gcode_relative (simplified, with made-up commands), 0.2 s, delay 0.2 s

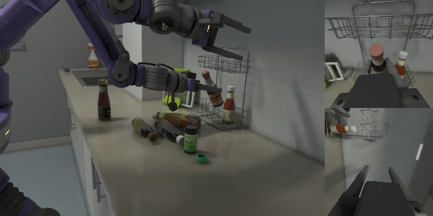R 670 -33 286, 92 29 -28, 26 8 96, 60. L 676 170 123, 91 35 -23, 37 -93 6, 41. Camera 364 -688 303, 14 95 -27, 99 -15 1

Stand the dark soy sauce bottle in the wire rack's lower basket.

T2 G91 G1 X5.7 Y0.4 Z-8.8 A-1.4 B5.5 C-1.2 S31.0
